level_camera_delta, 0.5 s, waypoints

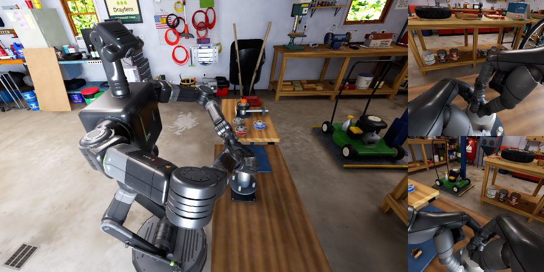R 159 602 606, -3 86 50, 99 -2 10, 0, tips 15 42 124, 24 50 125, 6 50 121, -10 42 60, -22 40 55. L 163 632 609, -7 78 -62, -99 0 11, 50, tips 16 -13 125, 24 -78 125, 7 -78 125, -10 -43 56, -22 -42 51. Base. Camera 776, -3 57 82, 100 4 0

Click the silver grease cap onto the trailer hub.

R491527498499500503500t505538478i494481490m498484494r500501497l500501498 L501501501500500500485t502458487i498522495m499520494r500500500l501500500 B500500500
